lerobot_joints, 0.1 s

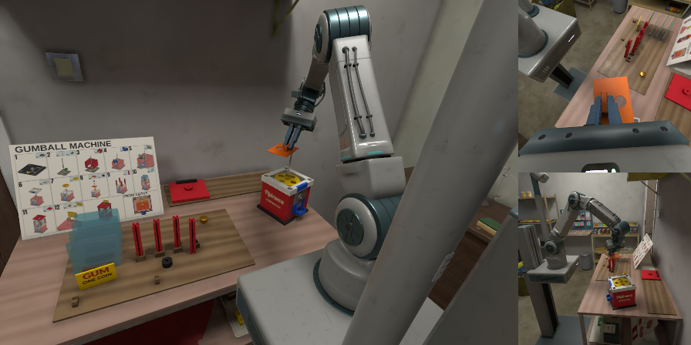R joints 6 33 -23 91 29 93 21, 494 -90 324, -32 51 -80, 84 54 0, 10. Torso joints 597. Base. Camera -167 377 615, 78 -43 -45, -44 -89 9
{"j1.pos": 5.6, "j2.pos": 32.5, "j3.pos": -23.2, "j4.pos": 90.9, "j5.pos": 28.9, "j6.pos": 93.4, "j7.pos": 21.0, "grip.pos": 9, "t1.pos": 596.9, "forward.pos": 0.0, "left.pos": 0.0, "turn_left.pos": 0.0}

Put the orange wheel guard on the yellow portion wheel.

{"j1.pos": 10.8, "j2.pos": 35.2, "j3.pos": -25.1, "j4.pos": 81.7, "j5.pos": 32.4, "j6.pos": 99.3, "j7.pos": 26.1, "grip.pos": 0, "t1.pos": 596.8, "forward.pos": 0.0, "left.pos": 0.0, "turn_left.pos": 0.0}
